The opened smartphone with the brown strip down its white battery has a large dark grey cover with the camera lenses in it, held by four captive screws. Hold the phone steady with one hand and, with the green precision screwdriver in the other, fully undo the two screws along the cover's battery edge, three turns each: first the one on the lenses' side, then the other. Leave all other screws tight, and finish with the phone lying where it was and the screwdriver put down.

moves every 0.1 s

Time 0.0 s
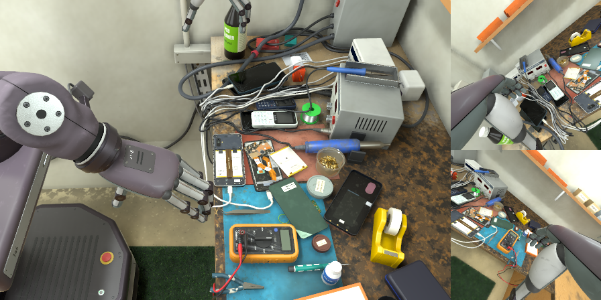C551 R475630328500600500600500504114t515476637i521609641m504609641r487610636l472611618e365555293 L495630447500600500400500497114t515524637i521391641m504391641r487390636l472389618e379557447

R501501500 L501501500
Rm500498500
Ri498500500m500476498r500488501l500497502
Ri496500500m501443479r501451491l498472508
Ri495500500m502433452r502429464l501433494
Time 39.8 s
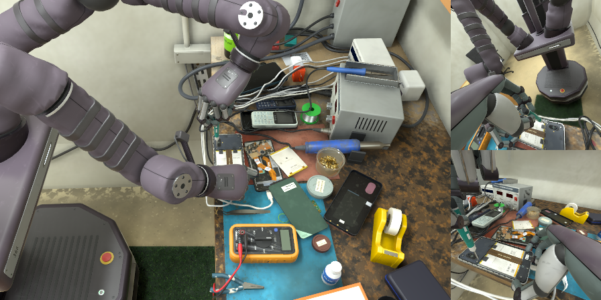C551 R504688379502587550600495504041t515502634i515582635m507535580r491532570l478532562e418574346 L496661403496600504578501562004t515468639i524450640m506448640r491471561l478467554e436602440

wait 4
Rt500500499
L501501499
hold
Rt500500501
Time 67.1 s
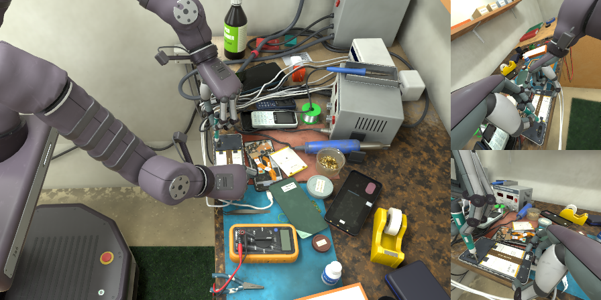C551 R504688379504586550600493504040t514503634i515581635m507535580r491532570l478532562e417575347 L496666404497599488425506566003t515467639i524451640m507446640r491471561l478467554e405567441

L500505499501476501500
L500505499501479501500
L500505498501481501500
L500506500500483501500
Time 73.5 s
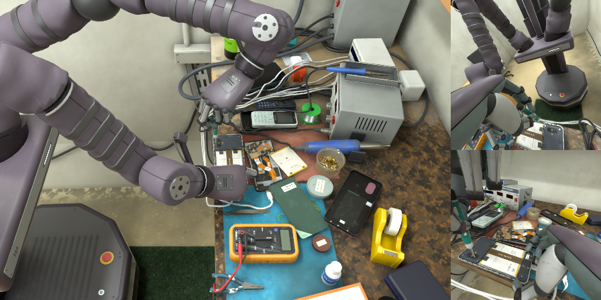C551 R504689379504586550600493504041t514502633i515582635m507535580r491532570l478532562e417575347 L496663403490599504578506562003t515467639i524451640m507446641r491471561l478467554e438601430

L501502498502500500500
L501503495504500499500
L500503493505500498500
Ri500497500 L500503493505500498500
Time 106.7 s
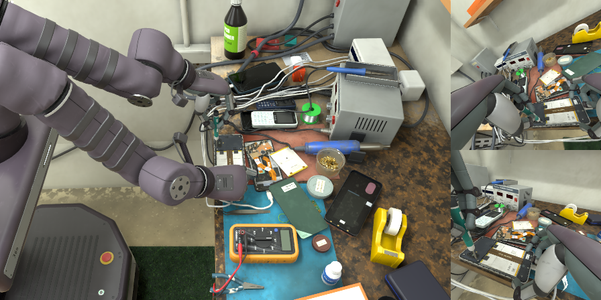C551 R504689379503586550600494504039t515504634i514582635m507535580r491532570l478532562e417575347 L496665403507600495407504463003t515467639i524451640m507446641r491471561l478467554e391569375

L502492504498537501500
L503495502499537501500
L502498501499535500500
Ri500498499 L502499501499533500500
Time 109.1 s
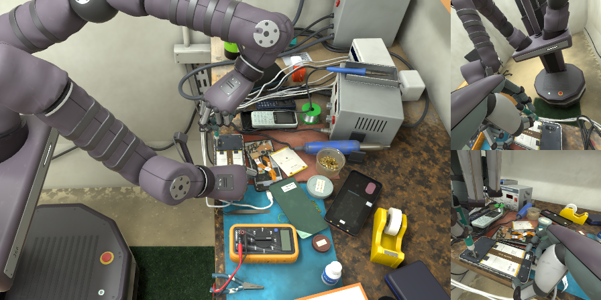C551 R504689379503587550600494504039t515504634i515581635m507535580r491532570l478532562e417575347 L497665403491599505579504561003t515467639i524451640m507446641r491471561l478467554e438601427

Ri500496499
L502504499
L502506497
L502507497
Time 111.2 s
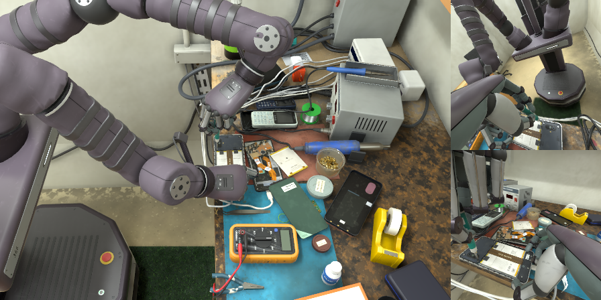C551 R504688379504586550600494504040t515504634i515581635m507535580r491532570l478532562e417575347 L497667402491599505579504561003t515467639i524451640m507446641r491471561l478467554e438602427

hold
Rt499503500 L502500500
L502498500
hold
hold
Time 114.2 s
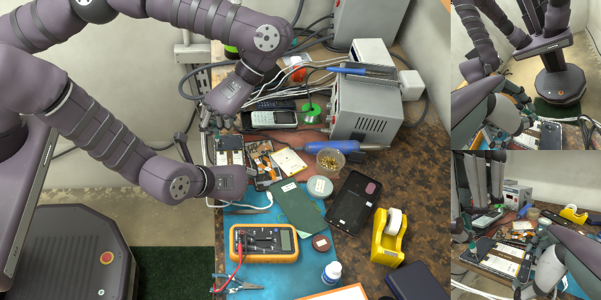C551 R504688379504586550600493504040t514503635i515581635m507535580r491532570l478532562e417575347 L497667403491599505577504563003t515467639i524451640m507447641r491471561l478467554e438602427

Rt499501500 L501504501500480499500
L501503502500473499500
L501503502500466499500
Ri500499499 L500503502500461499500
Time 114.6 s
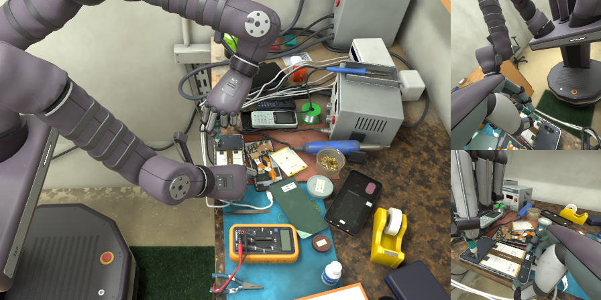C551 R504688379504586550600493504040t514503635i515581635m507535580r491532570l478532562e417575347 L497667403492600502551502586003t515467639i524451640m507447641r491471561l478467554e434595434

Rt499502499 L499503502499456498500
L499502502499453498500
L499502502499451498500
Rt500501500 L499503502499451498500
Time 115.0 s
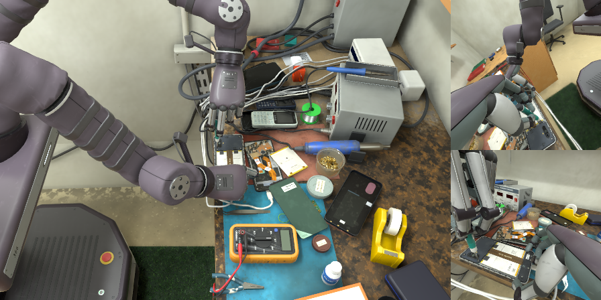C551 R504689379504587550600493504040t514504634i515582634m507535580r491532570l478532562e417575347 L497667403494600497496503600003t515467639i524451640m507447641r491471561l478467554e422582442

Rt500501500 L499503501499451498500
L499503500500450498500
L498502500500453498500
L498502500500460498500
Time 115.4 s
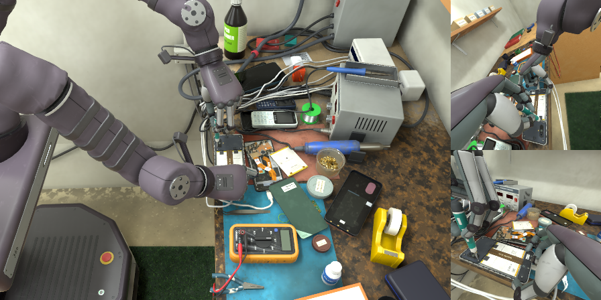C551 R504689379504586550600493504040t515504634i515582634m507535580r491532570l478532562e417575347 L496667403499600495440503580003t515467639i524451640m507447641r491471561l478467554e409570442

L499503500500467498500
L500503499500472498500
Ri500498501 L500503499500475498500
Rt499502500 L500503500500479499500
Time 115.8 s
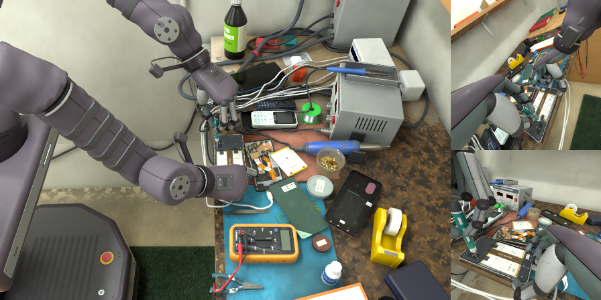C551 R504689379504586550600493504040t515504634i515582635m507535580r491532570l478532562e417575347 L496667403503600494416506554003t515467639i524451640m507447641r491471561l478467554e402563435

L500503500500481499500
L500503499501483499500
L501503498501484500500
Rt499502499 L501503498501485500500
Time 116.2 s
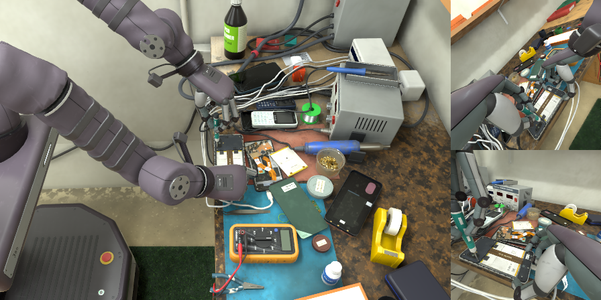C551 R504689379504587550600493504039t515504634i515582635m507535580r491532570l478532562e417575347 L496667403505600495407506535003t515467639i524451640m507447641r491471561l478467554e399560425

Ri500498499 L501504499501486500500
L500504499501486499500
L501503499501486500500
Ri500497500 L500503500500486500500
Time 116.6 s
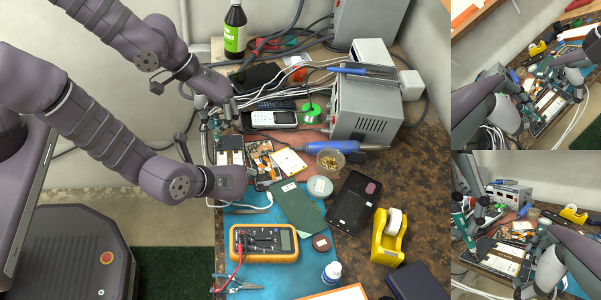C551 R504689379504586550600493504039t515505633i515582634m507535580r491532570l478532562e417575347 L496667402507600496402507518003t515467639i524451640m507447641r491471561l478467554e397559412

Rt499501500 L501503500500486500500
L501504499501486500500
L501504498501486500500
Rt499501500 L501503498501485500500
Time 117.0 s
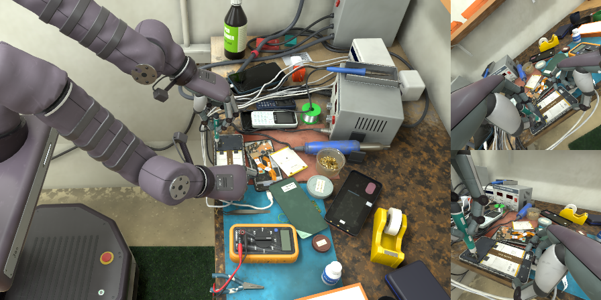C551 R504688379504586550600493504039t515505633i515581635m507535580r491532570l478532562e417575347 L496667402508600497400508500003t515467639i524451640m507447641r491471561l478467554e395561398

L501503499501484500500
L501503498501484500500
Rt499501500 L501504499500484500500
L500504499500483499500
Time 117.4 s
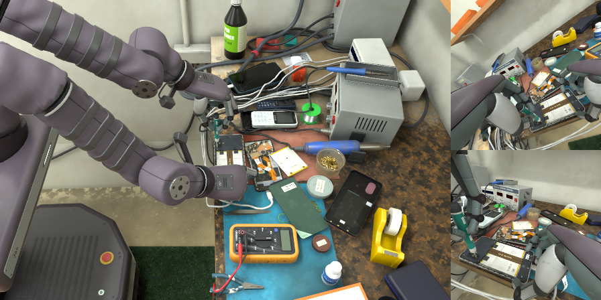C551 R504688379504586550600493504039t515504634i515581635m507535580r491532570l478532562e417575347 L496667402509600498402509480003t515467639i524451640m507447641r491471561l478467554e393566382

L501503500500486500500
L500503498501492500500
hold
hold
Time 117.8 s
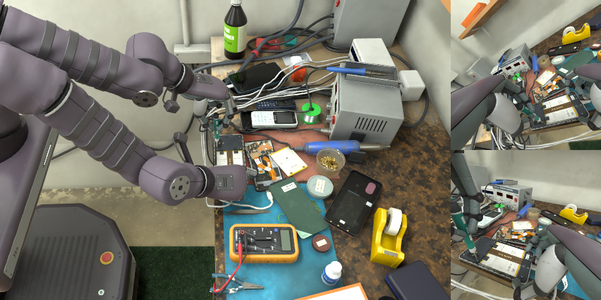C551 R504688379504586550600493504039t515504634i515581635m507535580r491532570l478532562e417575347 L496667402510599500405510470003t515467639i524451640m507447641r491471561l478467554e391571372

Ri499497500
hold
L501500500500500500500
L501497500500500501500
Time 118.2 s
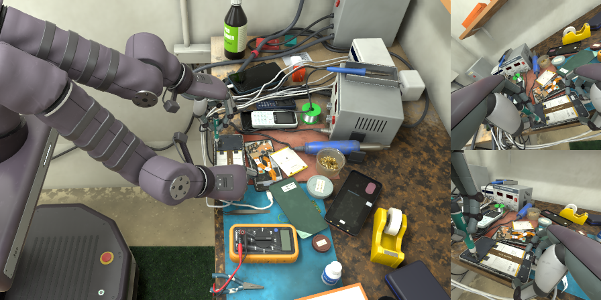C551 R504689379504586550600494504039t515504634i515582635m507535580r491532570l478532562e417575347 L496667402510599500405510470003t515467639i524451640m507446641r491471561l478467554e391571372

L502494501499507502500
L503491503497520503500
Ri500497499 L503491505496530503500e507462589
L502493505497534501500
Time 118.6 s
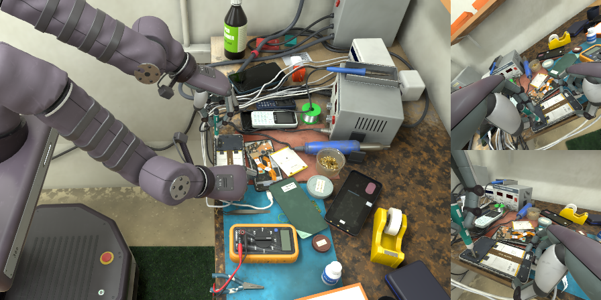C551 R504689379503586550600494504039t515504634i514582635m507535580r491532570l478532562e418575347 L496664403506600495400506494003t515467639i524451640m507446641r491471561l478467554e393563389

L502496502498534500500
L502498501499534500500
L503498501499534500500
Ri501496499 L503498501499534500500e511506562
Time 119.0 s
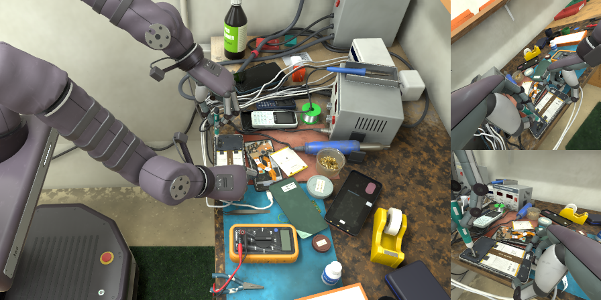C551 R504689379503587550600494504039t515504634i515582634m507535580r491532570l478532562e417575347 L496664403503600492406505535003t515467639i524451640m507446641r491471561l478467554e397559419

L503498501499536500500
L503499500499543500500
L503500499499550500500
Ri500496500 L503501500498556500500
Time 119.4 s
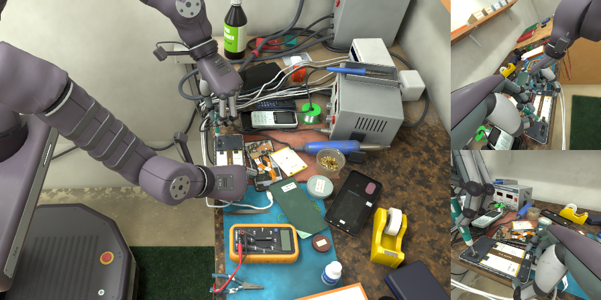C551 R504689379503587550600494504039t515504634i515582634m507535580r491532570l478532562e418575347 L496663404498600492438505578003t515467639i524451640m507446641r491471561l478467554e405565435

L504502499498561501500
L504502499498563501500
L504503498498564501500
Rt499501501 L503505498499564501500
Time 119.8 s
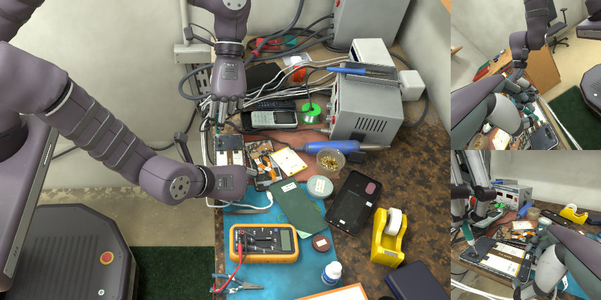C551 R504689379503587550600494504039t515504634i515582635m507535580r491532570l478532562e417575347 L497663403493600495511506599003t515467639i524451640m507446641r491471561l478467554e421580438

L503507498499563502500
L502509497500561502500
Rt499502500 L502509498500553502500
L501507498500535501500
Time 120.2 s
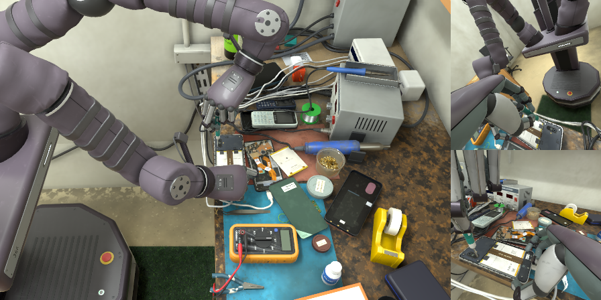C551 R504689379503587550600494504040t515503635i515581635m507535580r491532570l478532562e417575347 L498665403490600500573507568003t515467639i524451640m507446641r491471561l478467554e436598428

Ri499496500
hold
Rt498503499
hold
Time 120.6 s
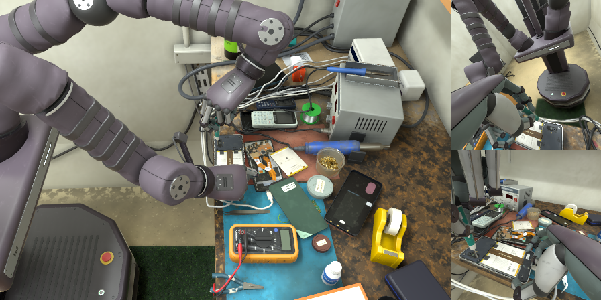C551 R504689379503587550600494504039t515504634i514582635m507535580r491532570l478532562e417575347 L497665403490600501578507562003t515467639i524451640m507446641r491471561l478467554e438601425

Rt499503499i500496499
hold
L502503500
L502505501
L502506502
Ri501495499 L502506501
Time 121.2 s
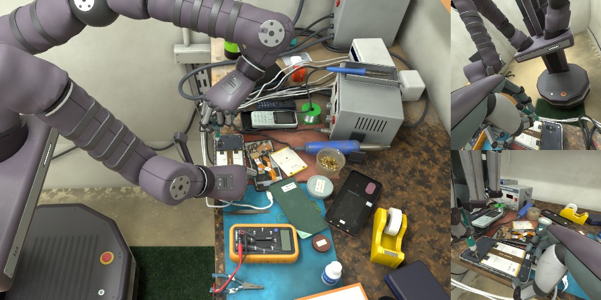C551 R504689379503587550600494504039t515505634i515582635m507535580r491532570l478532562e417575347 L497666403490599501578507562003t515467639i524451640m507446641r491471561l478467554e438602425

L502505500
hold
hold
hold
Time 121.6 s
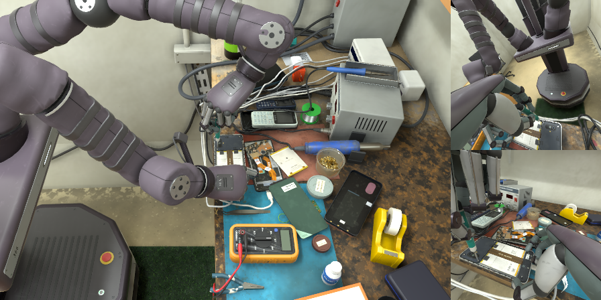C551 R504689379504586550600494504039t515505634i515582634m507535580r491532570l478532562e417575347 L498667403490599501578507562003t515467639i524451640m507446641r491471561l478467554e439602425

hold
L501503500500498500500
L502503501500491501500
L502503501501483501500
Ri499495500 L502502501501475501500
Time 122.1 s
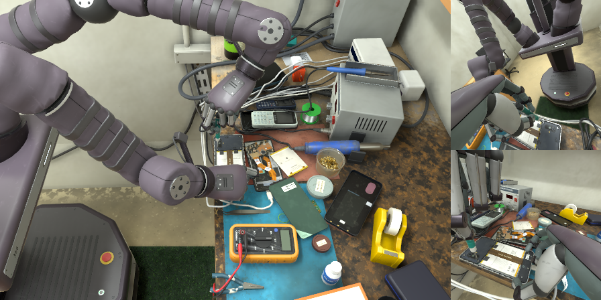C551 R504688379504586550600493504038t515505634i516581634m507535580r491532570l478532562e417575347 L498667403489599500569507572003t515467639i524451640m507446641r491471561l478467554e438601427

L500502501501469500500
Rt499502500 L500503502500464500500
L500503502500459500500
L500502501501455500500
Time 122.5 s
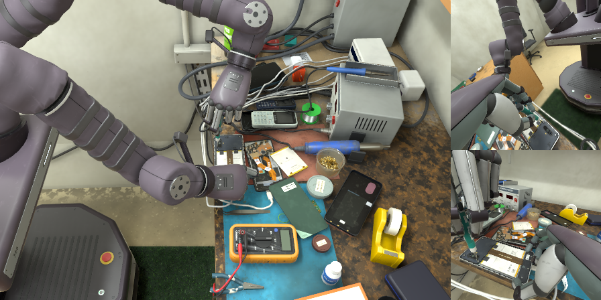C551 R504688379504586550600493504038t515505634i515581635m507535580r491532570l478532562e417575347 L497667404490599496530506595003t515467639i524451640m507446641r491471561l478467554e431591435

L499502501501453500500
Ri500496499 L499502500501452500500
L499502501500451500500
Ri500497499 L499502500501451500500
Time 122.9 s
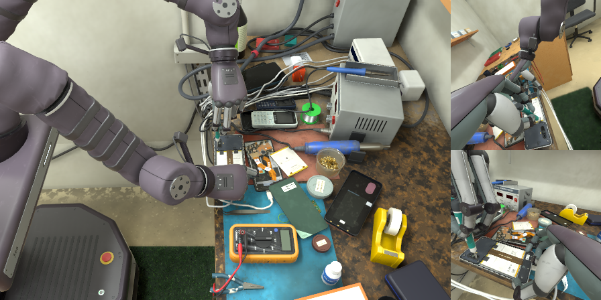C551 R504688379504586550600493504038t516505634i515581634m507535580r491532570l478532562e417575347 L497667404493599492470505595003t515467639i524451640m507447641r491471561l478467554e418577440

Ri500497500 L499502501501453500500
L500503500501458500500
L500503499501464500500
L500502499501469500500
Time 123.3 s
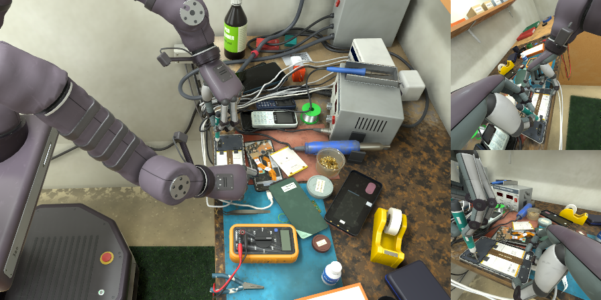C551 R504688379504586550600493504038t515505634i515581634m507535580r491532570l478532562e417575347 L497667404497599490427504568003t515467639i524451640m507446641r491471561l478467554e407567437

L500502499501474500500
Ri500497500 L501503499501478500500
L501503499501480500500
L501503499501482500500
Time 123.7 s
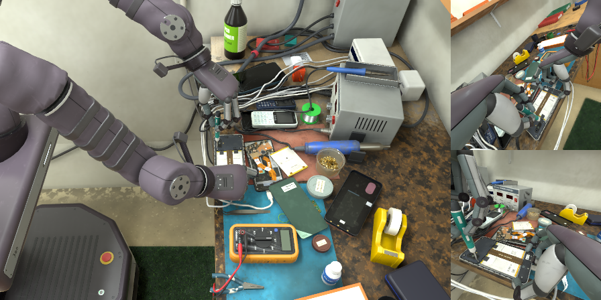C551 R504688379504586550600493504038t515505634i515581634m507535580r491532570l478532562e417575347 L496667404499600490410504544003t515467639i524451640m507446641r491471561l478467554e402563430

L500503498501483500500
Ri500498500 L501503498501485500500
L501503498501485501500
L502503499501486501500
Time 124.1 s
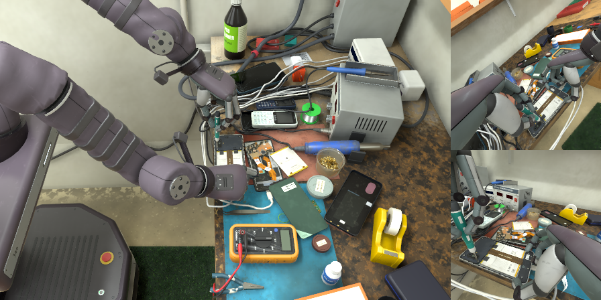C551 R504688379504586550600493504038t516505634i515581635m507535580r491532570l478532562e417575347 L496667404501599490403504525003t515467639i524451640m507446641r491471561l478467554e400560421

L502503498502486501500
L501503498502486500500
L500503498501487500500
Rt499501501 L500503499501492500500
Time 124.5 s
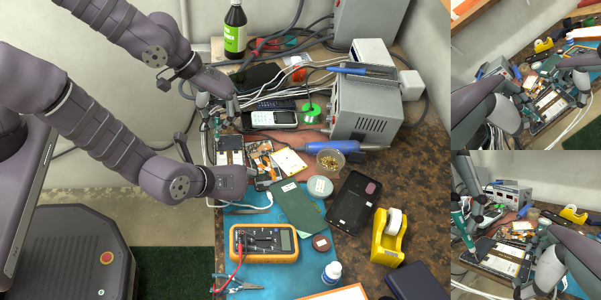C551 R504688379504586550600493504038t516505634i515581635m507535580r491532570l478532562e417575347 L496667403503600491400504508003t515467639i524451640m507446641r491471561l478467554e398560409

Ri499498500 L501503499
L502503499501500501500
L502503499
Rt498502500
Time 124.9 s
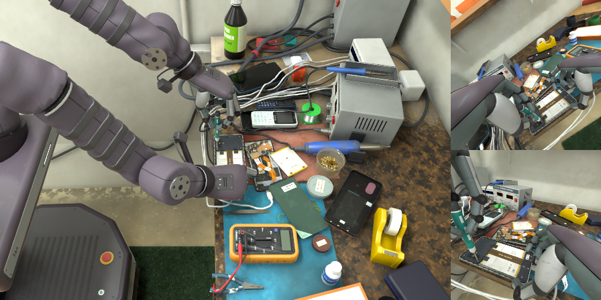C551 R504688379504586550600493504038t515505634i515581635m507535580r491532570l478532562e417575347 L496667404503600491400504506003t515467639i524451640m507446641r491471561l478467554e397560406

L501501500500500500500
Ri500499500 L501499500
L502496498501502501500
L501492496502513500500
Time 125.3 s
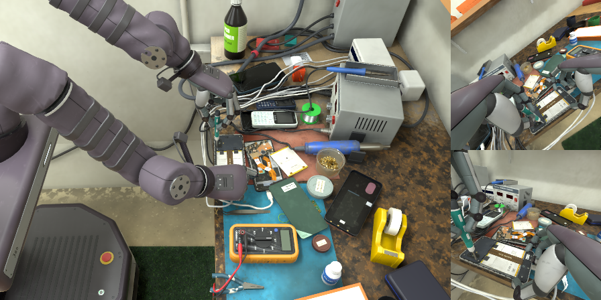C551 R504688379503586550600494504038t515505634i515582635m507535580r491532570l478532562e417575347 L496666403503600492400503507003t515467639i524451640m507446641r491471561l478467554e397560406

L501489497502525499500
Rt498502500 L502490500501532499500
L502493501500534499500e507505559
Rt498502499 L503496500500537500500
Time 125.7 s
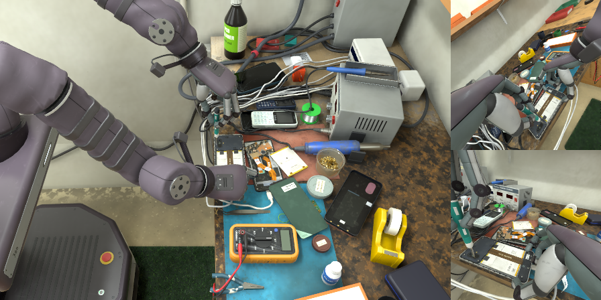C551 R504688379503586550600494504038t515505634i515582635m507535580r491532570l478532562e417575347 L496663403500600493410504544003t515467639i524451640m507446641r491471561l478467554e398560424

L503498500499540500500
Rt498502499i500498499 L504500500499545500500
Rt499502500 L503501500499551500500
L504501499499558501500
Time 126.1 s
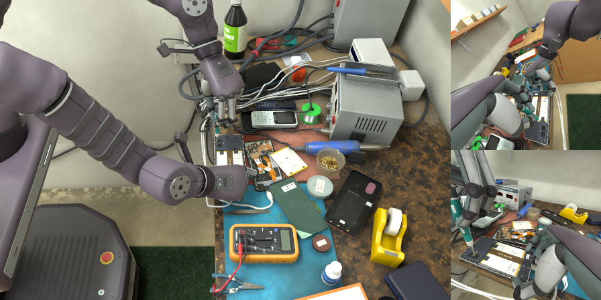C551 R504688379503587550600494504037t516506634i515582634m507535580r491532570l478532562e417575347 L496663403496600494449503586003t515467639i524451640m507446641r491471561l478467554e407567437

Ri500497500 L504501499498562501500
L504502499498564501500
L503503499499564501500
L503505499499564501500
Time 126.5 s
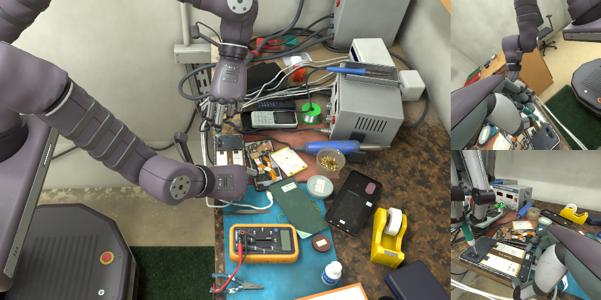C551 R504689379503587550600494504038t516505634i515582634m507535580r491532570l478532562e417575347 L497663403493600498525504597003t515467639i524451640m507446641r491471561l478467554e424583438

L503508498500564502500
L502510498500559502500
L502508497500541502500
hold
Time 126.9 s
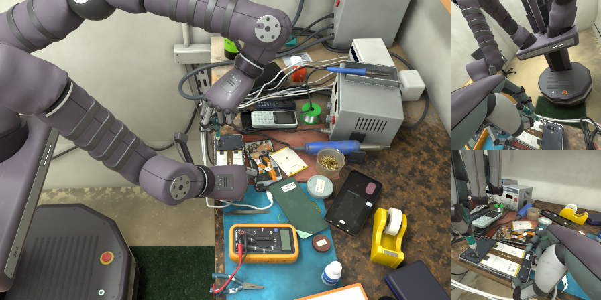C551 R504689379503587550600494504038t516505634i515582634m507535580r491532570l478532562e417575347 L498665403492600502577505563003t515467639i524451640m507446641r491471561l478467554e437599427

Rt499502500 L501503500
hold
hold
L501504501e498496498
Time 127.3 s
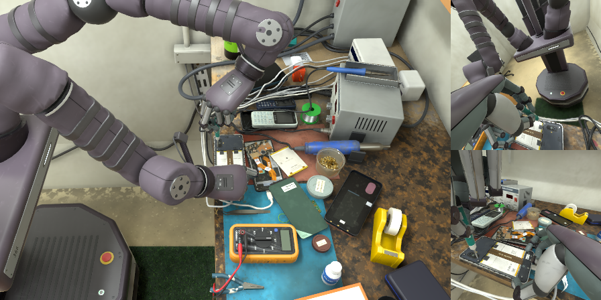C551 R504689379503587550600494504038t516505633i515582635m507535580r491532570l478532562e417575347 L497665403491600503579505562003t515467639i524451640m507446641r491471561l478467554e438601426

L501507502
L501507502
Rt498501501 L501506501
hold
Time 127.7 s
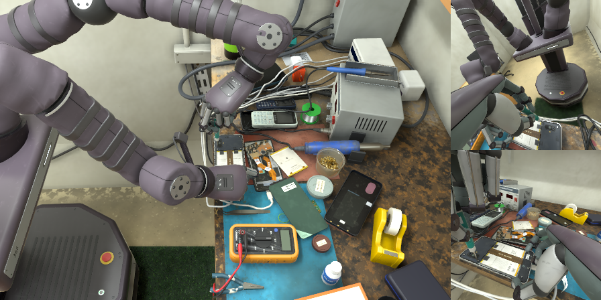C551 R504689379503587550600494504039t516505634i515582635m507535580r491532570l478532562e417575347 L497667403491600503579505562003t515467639i524451640m507446641r491471561l478467554e438601425

L502503500
hold
L501502500500501500500
hold
